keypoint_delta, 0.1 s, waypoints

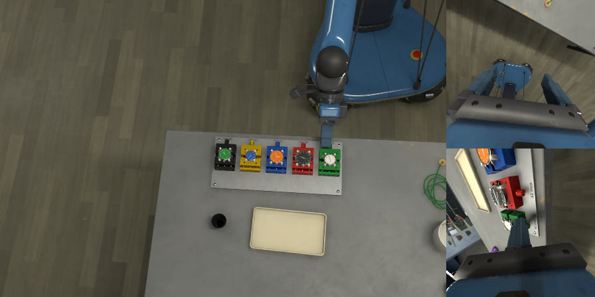R 134 1327 486, -6 75 -66, 7 67 74, 0. L 473 1162 613, -1 100 -1, -99 -1 -13, 94. Camera 2218, -10 94 34, 99 11 0

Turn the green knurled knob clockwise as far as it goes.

R498489502499496496499502503 L499500500500500499500500499
